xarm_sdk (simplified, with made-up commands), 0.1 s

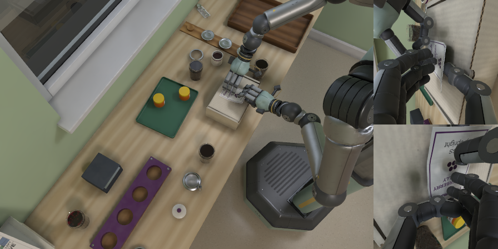R 492 150 86, -15 49 -86, -31 80 51, 0, tips 0 22 108, 23 31 146, 0 25 147, -23 25 147. L 412 150 117, 88 12 -46, -45 -15 -88, 11, tips 0 19 147, 23 -16 146, 0 -9 144, -23 -16 147. Base. Camera 57 777 1288, 32 -27 -91, -65 -76 0
right.set_servo_cartesian([491.6, 149.5, 85.8, 149.2, 2.2, -159.8])
right.set_gripper_position(0)
right.move_thumb(0.0, 21.7, 108.0)
right.move_index(23.0, 30.9, 146.0)
right.move_middle(0.0, 24.8, 146.6)
right.move_ring(-23.0, 24.5, 146.6)
left.set_servo_cartesian([412.3, 150.2, 116.6, -117.8, -4.8, -80.0])
left.set_gripper_position(73)
left.move_thumb(0.0, 19.5, 146.7)
left.move_index(23.0, -15.6, 146.4)
left.move_middle(0.0, -9.1, 144.3)
left.move_ring(-23.0, -15.6, 146.6)
base.move(0.0, 0.0, 0.0)

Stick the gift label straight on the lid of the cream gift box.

right.set_servo_cartesian([491.2, 148.8, 80.0, 150.2, 2.1, -159.9])
right.move_thumb(0.0, 21.7, 109.0)
right.move_index(23.0, 27.9, 146.1)
right.move_middle(0.0, 23.3, 146.2)
right.move_ring(-23.0, 22.6, 146.7)
left.set_servo_cartesian([400.8, 146.1, 117.4, -118.0, -4.9, -80.0])
left.set_gripper_position(106)
left.move_thumb(0.0, 18.7, 144.8)
left.move_index(23.0, -16.6, 146.5)
left.move_middle(0.0, -14.3, 145.6)
left.move_ring(-23.0, -16.5, 146.7)
